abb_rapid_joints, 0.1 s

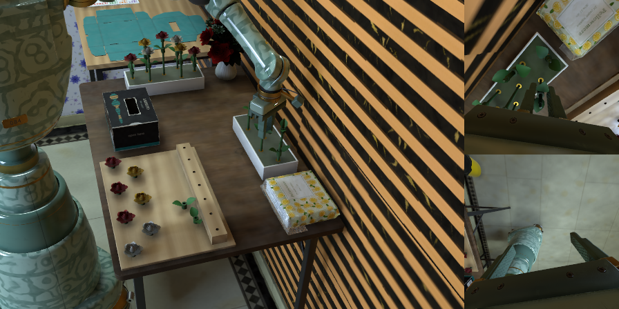R joints 64 67 -62 126 120 -118 95, 368 -298 283, 0 0 -100, 0 -100 0, 110. L joints 70 78 -100 67 118 -68 22, 361 622 124, -1 -1 -100, 28 -96 0, 22. Torso joints 400. Base. Camera 1339 -184 1040, -64 45 -62, 55 83 4
T_ROB_R: MoveAbsJ [63.6,66.7,-62.2,125.5,119.8,-118.3,95.3], vmax, fine, tool0;
T_ROB_R: g_MoveTo 110.0;
T_ROB_L: MoveAbsJ [69.6,77.7,-99.5,67.2,117.8,-67.6,21.7], vmax, fine, tool0;
T_ROB_L: g_MoveTo 22.3;
Set_torso [399.5];
Set_base [0.0,0.0,0.0];

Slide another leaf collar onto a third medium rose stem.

T_ROB_L: MoveAbsJ [69.4,77.4,-99.5,66.8,117.9,-67.5,21.5], vmax, fine, tool0;
T_ROB_L: g_MoveTo 37.3;
